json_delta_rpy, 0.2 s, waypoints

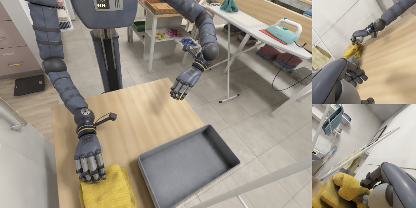R 700 -215 875, 83 -3 -56, 56 -2 83, 4, tips 13 39 123, 21 56 126, 4 59 127, -14 59 123, -29 60 110. L 512 175 922, 9 -24 -97, -33 91 -26, 39, tips 15 -20 124, 21 -73 125, 4 -74 125, -13 -74 121, -28 -76 109. Base. Camera 849 -160 1389, -52 36 -77, 44 89 12

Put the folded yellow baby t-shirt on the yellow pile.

{"right": {"position": {"x": -1.4, "y": 0.3, "z": 0.9}, "grip": 0.44, "thumb": {"thumb_x": 2.2, "thumb_y": -22.6, "thumb_z": 1.2}, "index": {"index_x": -0.5, "index_y": 20.1, "index_z": -1.6}, "middle": {"middle_x": 0.0, "middle_y": 14.8, "middle_z": -2.1}, "ring": {"ring_x": 1.1, "ring_y": 13.4, "ring_z": -1.0}, "little": {"little_x": 1.2, "little_y": 16.0, "little_z": -1.2}}, "left": {"position": {"x": 0.1, "y": 0.0, "z": 0.0}, "grip": 0.41, "thumb": {"thumb_x": 0.2, "thumb_y": 0.3, "thumb_z": 0.1}, "index": {"index_x": 0.0, "index_y": -0.2, "index_z": 0.0}, "middle": {"middle_x": -0.1, "middle_y": -0.1, "middle_z": 0.1}, "little": {"little_x": 0.1, "little_y": -0.1, "little_z": 0.0}}}
